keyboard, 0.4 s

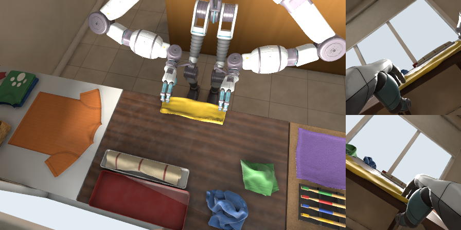R -94 1034 627, -18 75 -64, -19 -66 -72, 50, tips 22 23 154, 30 93 154, 6 93 154. L 197 1035 563, -18 71 -68, 18 70 69, 50, tips 22 -23 153, 30 -93 155, 6 -94 155. Base. Camera 1812, -6 89 45, 100 7 0

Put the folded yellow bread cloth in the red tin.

R> d1 f7 w5 k2 j1 middle 0 -1 -1 L> f6 w2 k2
